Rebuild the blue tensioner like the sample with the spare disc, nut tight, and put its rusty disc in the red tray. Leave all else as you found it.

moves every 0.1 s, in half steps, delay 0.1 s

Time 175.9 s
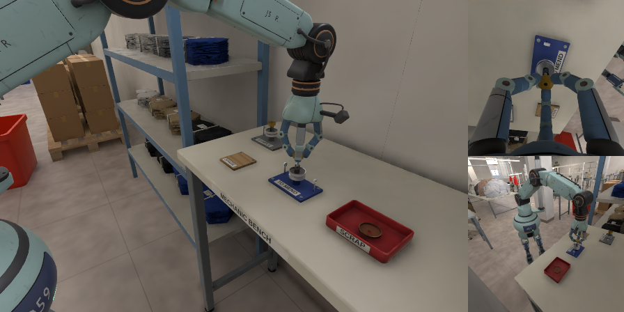C527 R540575392500600500403500475019t500482646i515509646m484509646e465487356

hold
R500502498
R500504498
R500508500
R500508500
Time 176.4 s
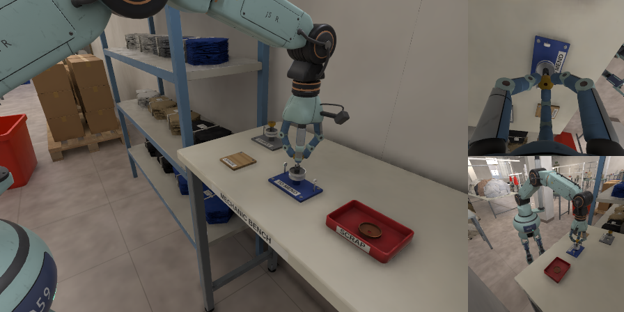C527 R540576392500600500403500475019t500482646i515509646m484509646e465487356

R500510500
R500510500
R500508500
R500506500
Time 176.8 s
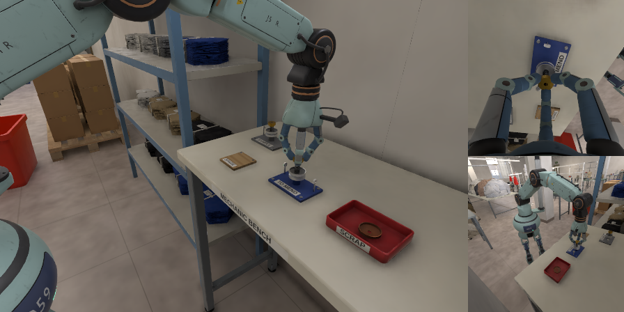C527 R540578392500600500403500475019t500482646i515509646m484509646e466488356

R500504500
R500502500
hold
hold
R500502500500504500500i483491490m517489490
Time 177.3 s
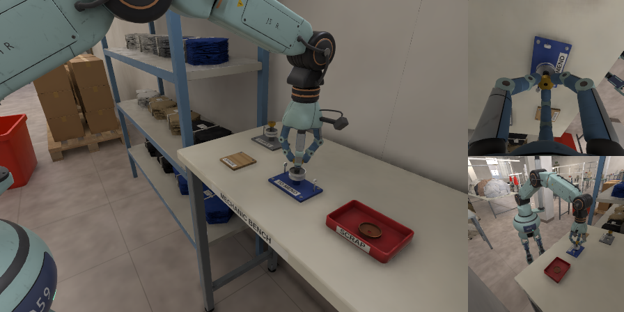C527 R540579392500600500403500475019t500482646i515509646m484509646e466488356

R500500500500516500500
R500500500500552500500
R500502500498588500500
R500502500498608500500
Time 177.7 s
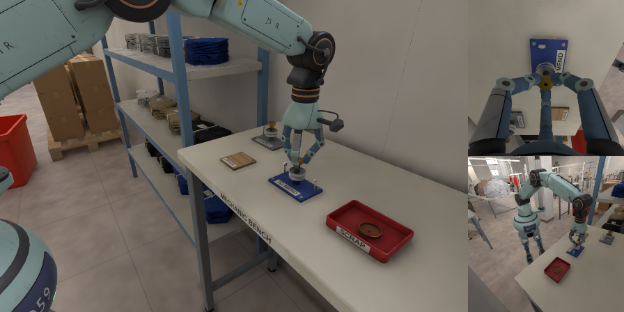C527 R540579392500600500400500503019t500482646i515509646m484509646e466488356

R500500500500610500500
R500500500500612500500
R500502500500610502500
R500502500500608502500
